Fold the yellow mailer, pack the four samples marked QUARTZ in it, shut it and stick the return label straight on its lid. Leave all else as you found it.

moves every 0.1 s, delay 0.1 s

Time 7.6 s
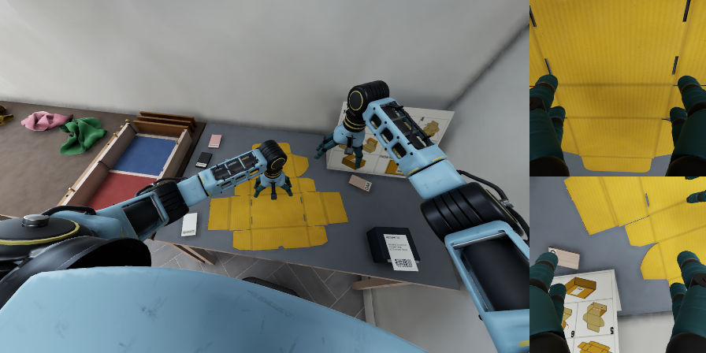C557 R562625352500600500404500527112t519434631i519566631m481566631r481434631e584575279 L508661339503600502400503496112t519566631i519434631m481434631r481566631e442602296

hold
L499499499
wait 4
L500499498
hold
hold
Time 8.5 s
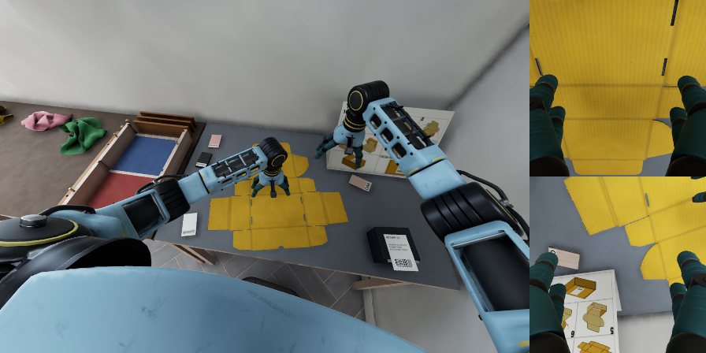C557 R562625352500600500404500527112t519434631i519566631m481566631r481434631e584575279 L506661339500600500400500494112t519566631i519434631m481434631r481566631e442601297

hold
R491512478501487499500t500503500i500497500m500497500r500503500 L499513499
R483524457502474497500t500512500i500488500m500488500r500512500 L499525499
R476535440502464496500 L499525498
R474537435502461496500t500511500i500489500m500489500r500511500 L500513498500499500500
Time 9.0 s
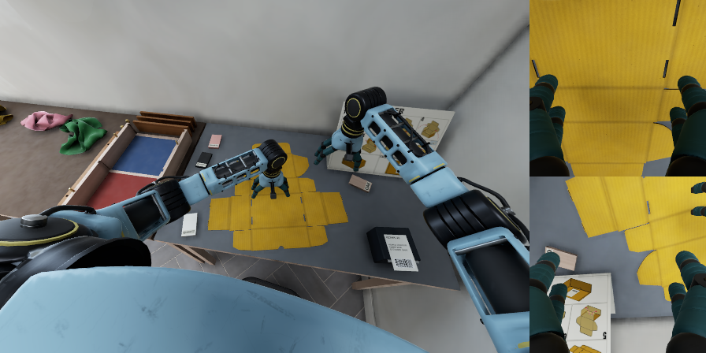C557 R559630344502600502400502510102t519441632i519559632m481559632r481441632e591582272 L506666339500600500400500494112t519566631i519434631m481434631r481566631e444602295

R474538435502460497500t500511499i500490499m500490499r500510499
R473538435501459497500t500511500i500489500m500489500r500511500
R473538436501459496500t500511500i500489500m500489500r500511500
R473538435501460496500t500512500i500488500m500488500r500512500
R474537435501460496500t500512500i500489500m500489500r500511500
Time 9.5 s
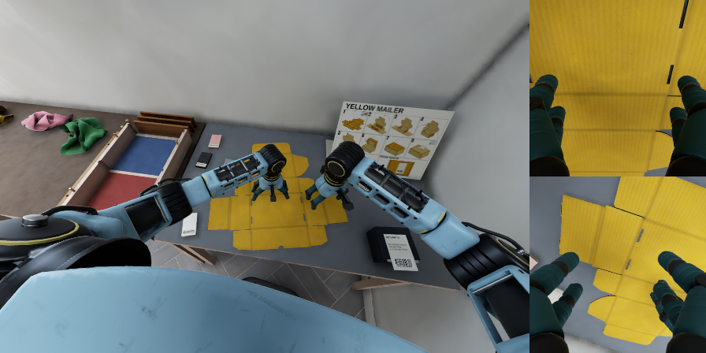C557 R549645321506600507410508458073t519456631i519545631m481545631r481455631e598590260 L506668339500600500400500493112t519566631i519434631m481434631r481566631e444602296

R474537435501460497500t500505500i500489500m500489500r500511500
R474537436502460497500t500505500i500495500m500495500r500505500
R473537436502460497500i500495500m500495500r500505500
R474537437502461496500t500508498i500491498m500491498r500509498
R475535440502463497500t500501500i500499500m500499500r500501500
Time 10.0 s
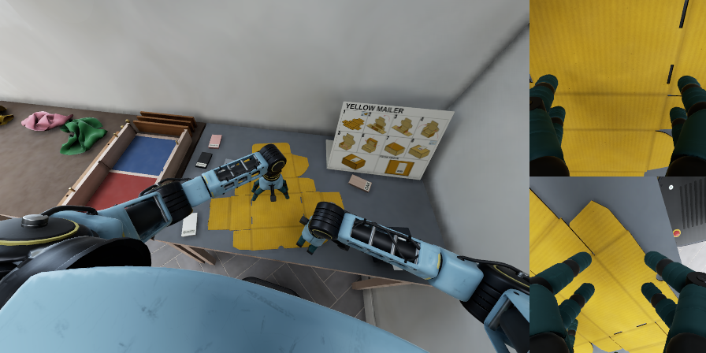C557 R538663291505599515455515412048t519468631i519533631m481533631r481467631e602596249 L506668339500600500400500493112t519566631i519434631m481434631r481566631e444602296

R482524457501474498500i500500499m500500499r500500499
R491512477i500502501m500502501r500498501
Ri500501500m500501500r500499500
L500500499
R500500500500500500500
